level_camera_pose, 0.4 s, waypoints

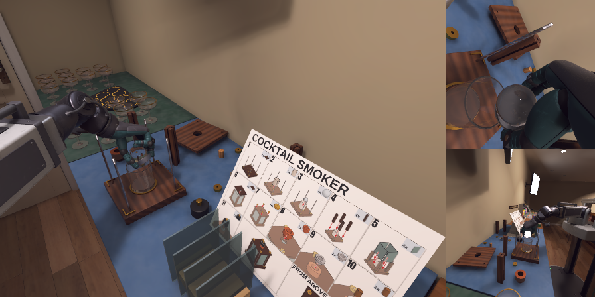R -245 445 613, 31 94 -16, 46 0 89, 46, tips 16 14 122, 24 77 123, 7 73 123, -8 29 64, -17 31 56. Base. Camera 1457, -1 56 83, 100 2 0
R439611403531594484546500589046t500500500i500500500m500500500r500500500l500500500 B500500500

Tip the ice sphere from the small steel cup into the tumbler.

R438612403547585476546500589031t502524494i498486498m500489497r500499499l500500501
